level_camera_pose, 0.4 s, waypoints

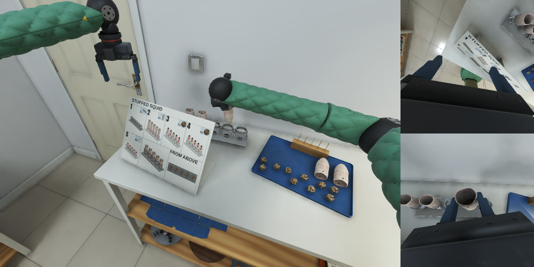R 128 424 729, 26 69 67, 97 -21 -16, 44. L -298 262 654, 0 100 0, 100 0 0, 110. Base. Camera 636, 0 63 77, 100 0 0
R532606432526569567597479484044 L426566414500600500600500500110 B500500500

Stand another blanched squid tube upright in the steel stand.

R521605439524570568594499467034
